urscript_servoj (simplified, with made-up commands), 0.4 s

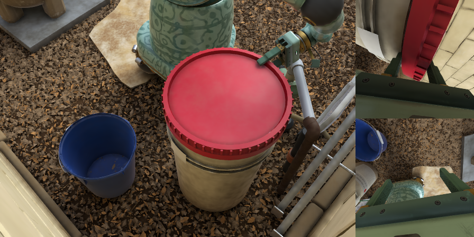R joints 143 61 -115 133 -113 94 -138, 477 -221 699, 1 -1 -100, 0 -100 1, 110. L joints 19 84 -120 98 -59 -134 -65, 157 470 536, 90 -30 -33, 32 -7 94, 54. Torso joints 13. Camera 856 811 1326, -39 -41 -82, -70 71 -2
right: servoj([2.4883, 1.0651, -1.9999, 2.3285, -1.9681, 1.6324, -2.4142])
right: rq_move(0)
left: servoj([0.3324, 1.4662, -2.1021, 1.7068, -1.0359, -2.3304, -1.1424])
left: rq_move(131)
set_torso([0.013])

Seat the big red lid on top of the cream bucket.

right: servoj([2.4879, 1.0664, -2.0008, 2.3277, -1.9695, 1.6316, -2.4152])
left: servoj([0.3151, 1.3841, -2.0755, 1.6110, -0.9514, -2.4158, -1.0786])
left: rq_move(153)
